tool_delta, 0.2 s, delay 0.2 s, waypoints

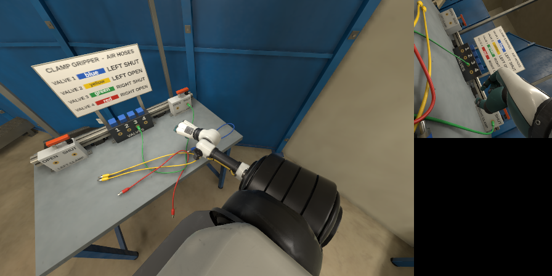R -149 584 545, -39 69 61, -83 -55 10, 10, tips 15 29 124, 15 65 125, 7 43 74, -10 41 66, -21 39 59. Base. Head -48 49. Camera 688, 0 76 65, 100 0 0

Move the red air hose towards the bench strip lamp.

R542504489508532546501t500499500i500500500m500500500r500500499l500500499 B500499500 E502500
